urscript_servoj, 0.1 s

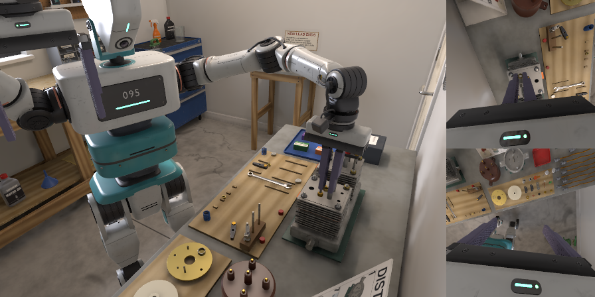R joints 151 28 -121 75 -41 107 -140, 420 -200 461, 0 0 -100, 0 -100 0, 128. L joints 111 29 -118 51 -65 89 125, 605 307 204, -1 -1 -100, -95 -32 1, 12. Torso joints 388. Base. Camera 953 -205 652, -73 46 -50, 55 83 -5
servoj([2.6436, 0.4830, -2.1195, 1.3086, -0.7085, 1.8703, -2.4487]) # right
rq_move(0) # right
servoj([1.9305, 0.5140, -2.0542, 0.8858, -1.1300, 1.5494, 2.1885]) # left
rq_move(231) # left
set_torso([0.388])
set_base([0.000, 0.000, 0.0000])

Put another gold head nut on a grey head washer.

servoj([1.8527, 0.4145, -2.0659, 0.6266, -1.1127, 1.5692, 2.3068]) # left
rq_move(255) # left
